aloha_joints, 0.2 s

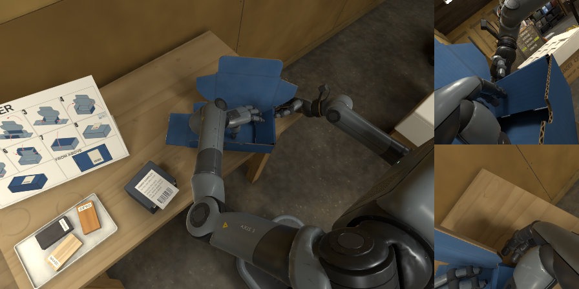R joints -19 16 -12 114 37 -41 76, 498 -162 864, 36 89 -29, 71 -46 -53, 55, tips 19 10 124, 27 81 125, 6 81 125, -16 81 121. L joints 42 27 -52 73 109 -58 -78, 517 -43 839, -7 -38 -92, 15 91 -39, 96, tips 18 14 122, 29 -109 122, 6 -107 125, -18 -107 121. Torso joints 731. Base. Camera 200 406 1694, 34 -33 -88, -62 -78 5
[0.728, 0.475, -0.907, 1.268, 1.894, -1.006, -1.366, 1.00, 0.018, 0.014, 0.122, 0.029, -0.109, 0.122, 0.006, -0.107, 0.125, -0.018, -0.107, 0.121, -0.330, 0.272, -0.204, 1.997, 0.647, -0.714, 1.330, 0.57, 0.019, 0.010, 0.124, 0.027, 0.081, 0.125, 0.006, 0.081, 0.125, -0.016, 0.081, 0.121, 0.731, 0.000, 0.000, 0.000]

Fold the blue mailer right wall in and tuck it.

[0.724, 0.458, -0.900, 1.233, 1.903, -1.014, -1.399, 1.00, 0.016, 0.013, 0.122, 0.029, -0.108, 0.123, 0.006, -0.107, 0.125, -0.018, -0.107, 0.121, -0.396, 0.143, -0.237, 1.997, 0.377, -0.642, 1.487, 0.42, 0.017, 0.015, 0.123, 0.027, 0.081, 0.125, 0.006, 0.082, 0.125, -0.016, 0.081, 0.121, 0.731, 0.000, 0.000, 0.000]
